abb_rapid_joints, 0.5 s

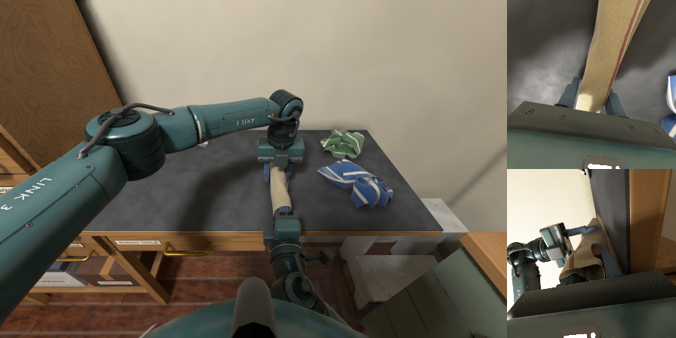R joints -4 14 -47 121 -69 -53 157, 437 -66 897, 100 0 -1, -1 0 -100, 35. L joints 88 -6 -95 53 -89 86 -121, 528 -65 885, 0 1 -100, 0 -100 -1, 44. Torso joints 357. Base. Head 0 42. Camera 113 0 1291, 74 0 -67, 0 -100 0
T_ROB_R: MoveAbsJ [-3.9,14.0,-47.5,120.8,-68.5,-53.3,157.2], vmax, fine, tool0;
T_ROB_R: g_MoveTo 34.7;
T_ROB_L: MoveAbsJ [87.8,-5.6,-94.6,53.2,-89.5,85.6,-121.4], vmax, fine, tool0;
T_ROB_L: g_MoveTo 43.7;
Set_torso [356.7];
Set_base [0.0,0.0,0.0];
Set_head [0.1,42.1];

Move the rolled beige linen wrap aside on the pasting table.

T_ROB_R: MoveAbsJ [-3.9,14.0,-47.5,120.8,-68.7,-53.2,157.4], vmax, fine, tool0;
T_ROB_R: g_MoveTo 25.2;
T_ROB_L: MoveAbsJ [87.8,-5.5,-94.6,53.3,-89.5,85.6,-121.4], vmax, fine, tool0;
T_ROB_L: g_MoveTo 37.7;
Set_base [-0.1,0.0,0.0];
